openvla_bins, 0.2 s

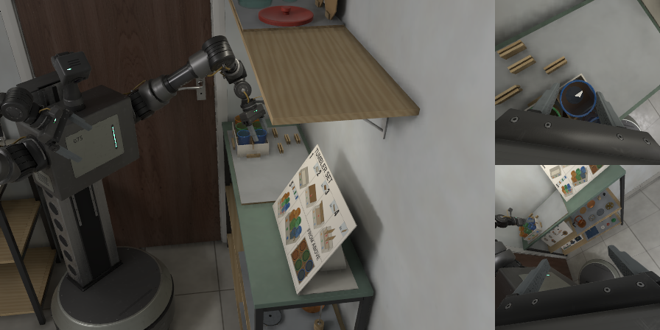R -498 -68 1431, 65 47 60, -6 81 -58, 110. L 57 -128 2023, 37 89 27, -61 45 -65, 66. Base. Camera 1964, 0 -82 -57

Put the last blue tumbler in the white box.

128 128 128 128 128 128 255 120 112 124 128 128 128 152 128 128 128
